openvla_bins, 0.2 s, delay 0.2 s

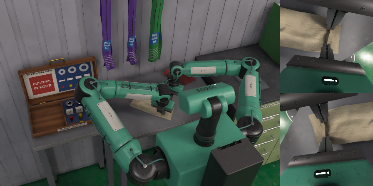R 157 59 1749, -15 88 45, -92 -30 27, 2. L 125 103 1702, 9 50 86, 91 31 -28, 3. Base. Camera 1282, 3 -71 -70

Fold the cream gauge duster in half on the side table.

131 128 128 128 128 128 49 130 129 127 128 128 128 49 128 128 128
